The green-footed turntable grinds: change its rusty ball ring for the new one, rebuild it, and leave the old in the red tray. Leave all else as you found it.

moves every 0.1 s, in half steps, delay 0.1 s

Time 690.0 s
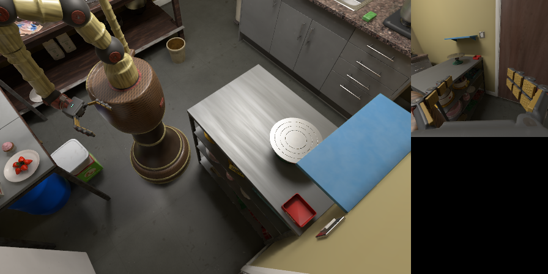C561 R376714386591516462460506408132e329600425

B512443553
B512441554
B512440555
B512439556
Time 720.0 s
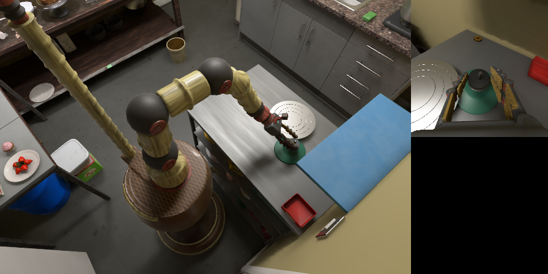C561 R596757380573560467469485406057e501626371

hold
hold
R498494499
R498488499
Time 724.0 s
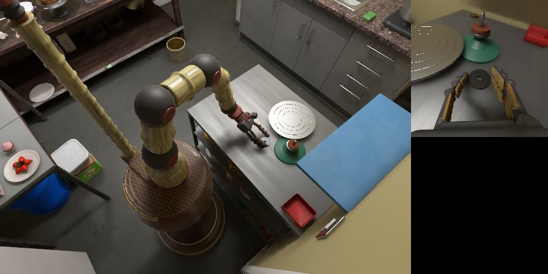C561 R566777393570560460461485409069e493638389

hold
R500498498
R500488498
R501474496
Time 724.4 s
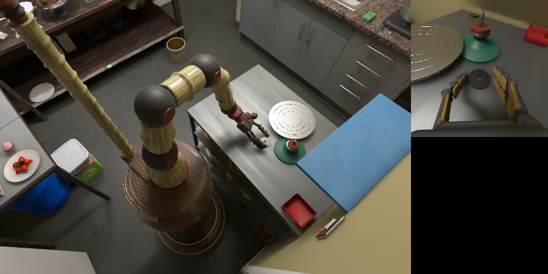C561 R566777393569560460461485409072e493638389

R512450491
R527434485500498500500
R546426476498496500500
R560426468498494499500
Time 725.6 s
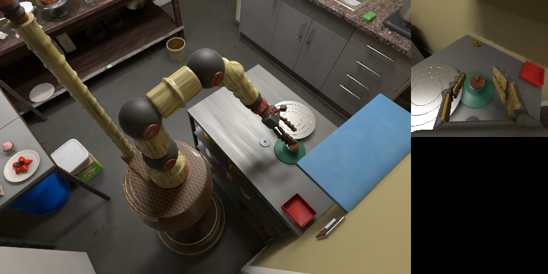C561 R592744382572560466469483406073e495616369

hold
hold
R503506497
R509520494
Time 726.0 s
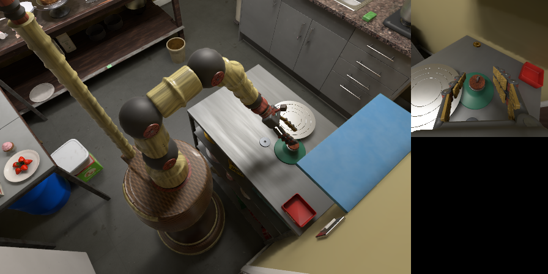C561 R592745382573559465469482406073e496616369

R515538492
R518548491
R515546492
R507536494
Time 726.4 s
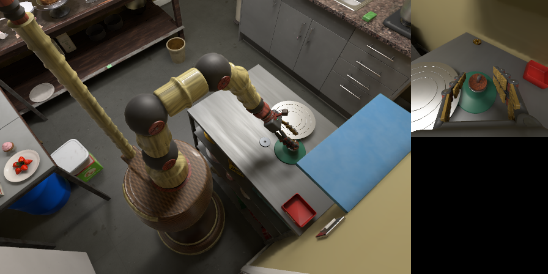C561 R596754381572559465469482407073e501624371

R501526498
R498520499
R496510499
hold
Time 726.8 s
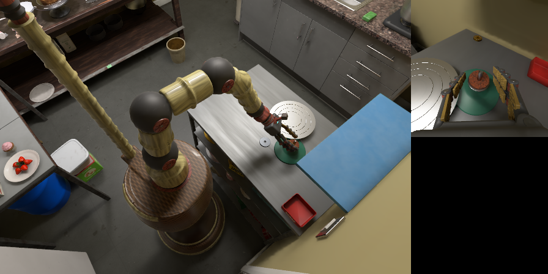C561 R596759380572559465469482407073e503627372

hold
hold
R500496498502500500472
hold
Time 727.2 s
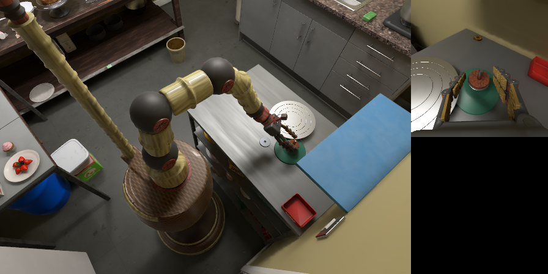C561 R596759380573559465469483406073e503627373

hold
hold
hold
hold
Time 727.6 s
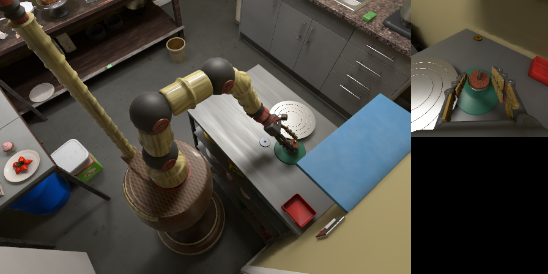C561 R596759380573559465469483406061e503627372

hold
hold
hold
hold
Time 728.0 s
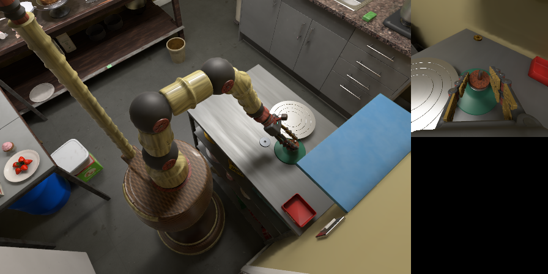C561 R596759380573559465469483406054e503627372

hold
R498490499
R498480499
R498468499
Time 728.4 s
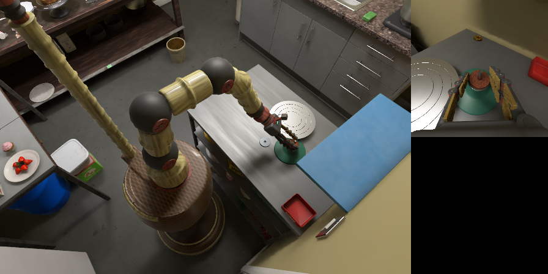C561 R596758380573559465469483406054e502626372

R498460499
R498452499
R497450497
R497452488498498500500
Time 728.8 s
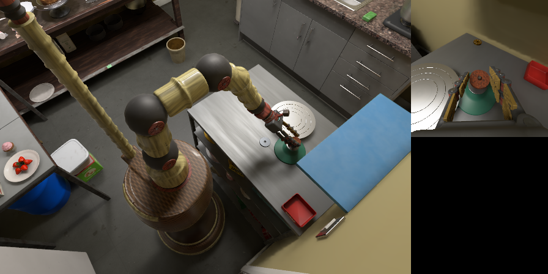C561 R596750380573560466469483406054e500621370

R498456474498494499500
R498474445500486498500
R498498418500478498500
R498516402500472500500
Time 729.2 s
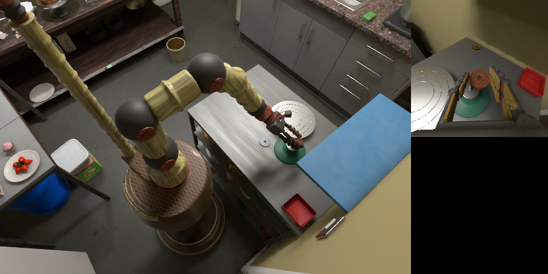C561 R596744372575559471476483404054e495615363

R497522398500470500500
R495524400500472500500
R493522407498474499500
R495520413498476499500e482522445
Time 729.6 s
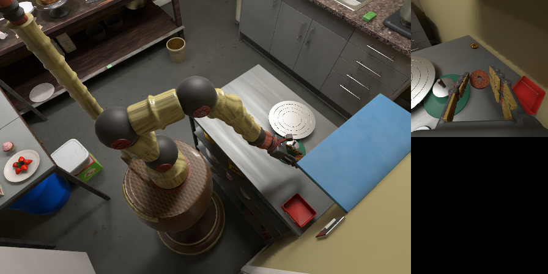C561 R596749352580559488498484401054e488618346

R496520417498478500500e506510451
R495520423498480500500e522504457
R497512445498486499500
R496506466498490500500
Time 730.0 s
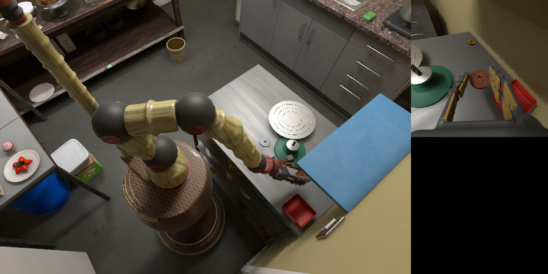C561 R596754335581559501514483402054e488621335

R496500474498492500500
R494500477500494500500
R496504476500494500500
R498506476500494500500
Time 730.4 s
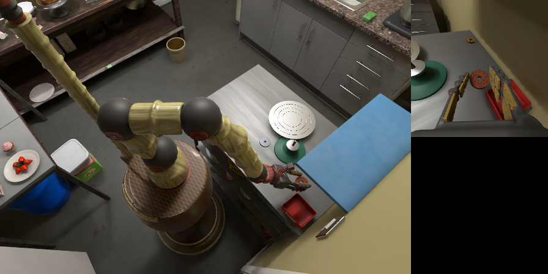C561 R595755329580560506520483403054e496619329

R500504475500492498500
R498502474500492498500
R494506460500488500500
R493512440500484500500
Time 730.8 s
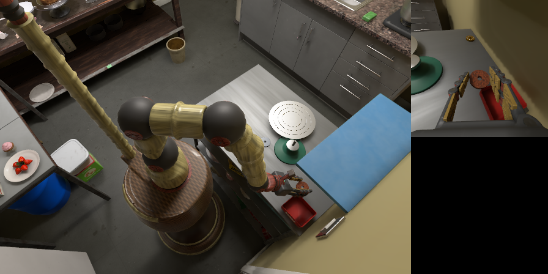C561 R595757323580559511526483405054e509615321

R496518425500480500500
R496518419500478498500
R495518421500478498500
R494512442500482500500
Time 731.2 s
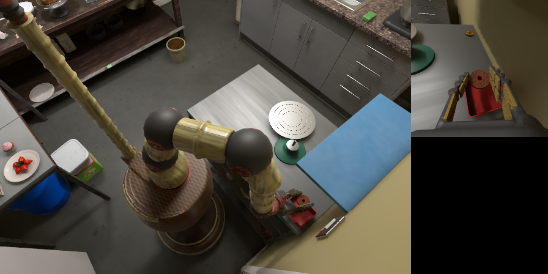C561 R595761308577559523539483410054e518617305

R493506465498490500500
R497500486498496499500
hold
hold
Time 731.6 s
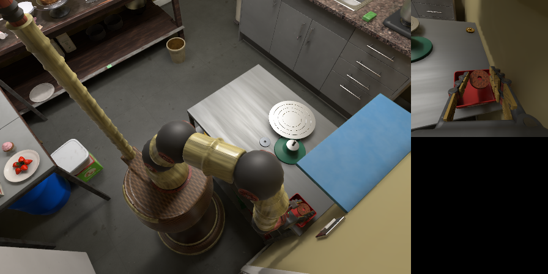C561 R594763302576559528546483413054e523619293

hold
R505504503
R508512508
R504528509
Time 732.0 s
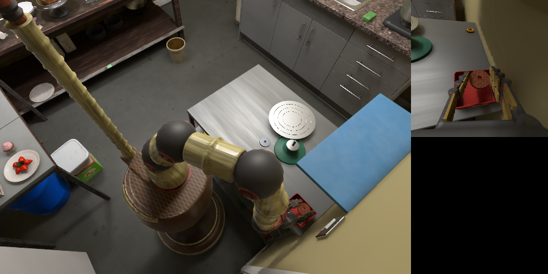C561 R595765303576559528546483413054e524620294

R500538506
R498536500
R498530499
R496522499
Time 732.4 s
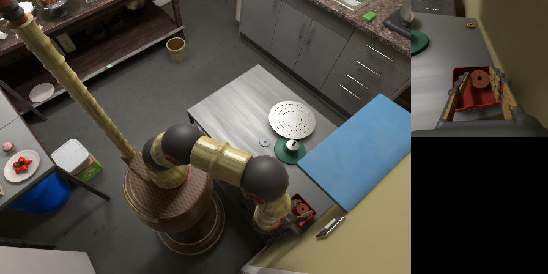C561 R596772303576559528546482413054e527626292

R496514501
R496506501
hold
hold
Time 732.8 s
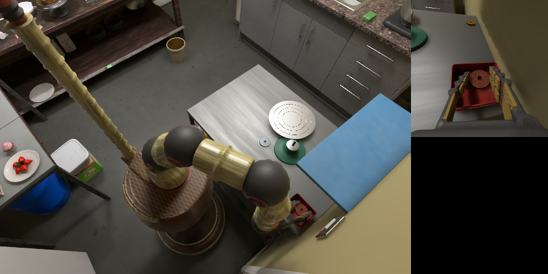C561 R596775303576559528545483413054e529630291

R498498500500500502510
R498498500500500502507e514500490
Re514502490
hold
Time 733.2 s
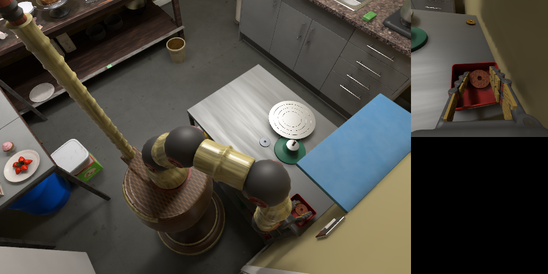C561 R596775304575559528546483413056e530630291

hold
hold
R496490501
R496478501
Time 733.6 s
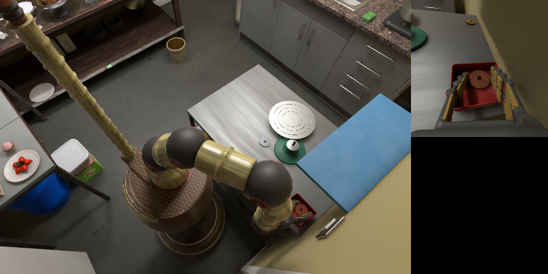C561 R596775304575559528546483413061e530630291

R498462499
R498448499
R499440511500504498500
R500444533500512498500
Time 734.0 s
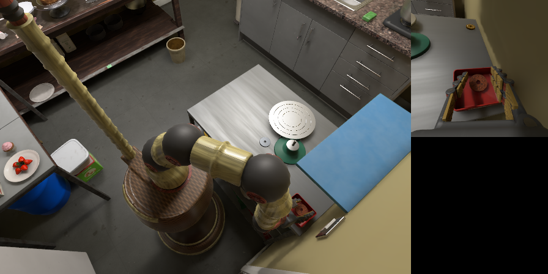C561 R596767303576559527545483412061e527624292

R510460557501520498500
R521480577501530498500
R536494584501536496500
R547498581499536496500
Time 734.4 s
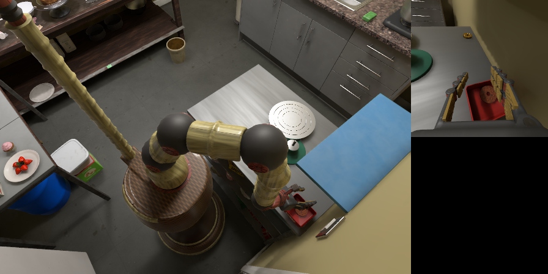C561 R600761319581558511525482405061e529617315

R562496573499536496500
R571496569501536498500
R578496565501536498500
R584496561501534498500
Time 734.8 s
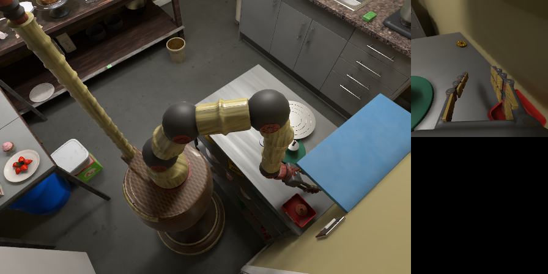C561 R616761333582557489499482402061e534619339

R588496556499532496500
R591494551499530496500
R592494547500530498500
R594494544501530498500
